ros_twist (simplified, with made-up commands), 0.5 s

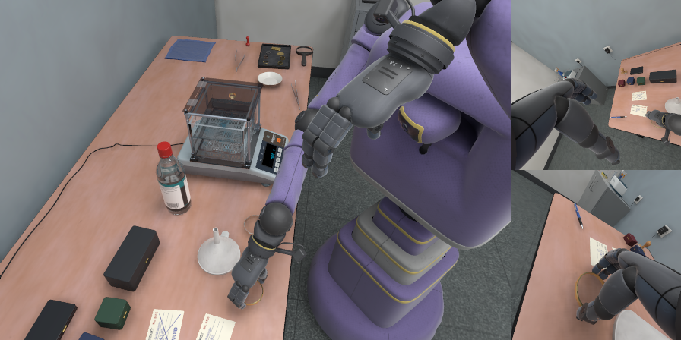R 629 -42 36, 0 0 -100, 98 20 0, 61, tips 17 2 106, 26 79 107, 7 79 107. L 552 60 538, 0 0 -100, -100 0 0, 83, tips 17 11 104, 26 -92 107, 7 -92 107. Camera 822 251 820, -39 -57 -72, -82 57 0

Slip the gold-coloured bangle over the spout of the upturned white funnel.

right_twist: {linear: {x: 0.002, y: -0.056, z: 0.128}, angular: {x: 0.00, y: 0.03, z: -0.42}}
right_gripper: {position: 0.046}
right_thumb: {thumb_x: 0.000, thumb_y: 0.000, thumb_z: 0.000}
right_index: {index_x: 0.000, index_y: 0.000, index_z: 0.000}
right_middle: {middle_x: 0.000, middle_y: 0.000, middle_z: 0.000}
left_twist: {linear: {x: 0.000, y: 0.000, z: 0.000}, angular: {x: 0.00, y: 0.00, z: 0.00}}
left_gripper: {position: 0.083}
left_thumb: {thumb_x: 0.000, thumb_y: 0.000, thumb_z: 0.000}
left_index: {index_x: 0.000, index_y: 0.000, index_z: 0.000}
left_middle: {middle_x: 0.000, middle_y: 0.000, middle_z: 0.000}
